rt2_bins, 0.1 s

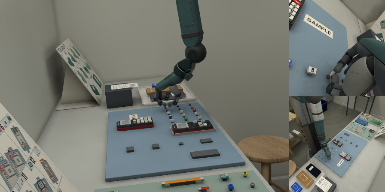R 487 -159 830, 2 -8 -100, 96 -28 4, 0, tips 18 34 107, 19 55 108, 7 44 69. Camera 462 1191 1249, 8 -96 -26, -99 -5 -9

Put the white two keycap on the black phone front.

0 124 139 133 129 128 130 254 128 128 128 128 128 128 128 128 128
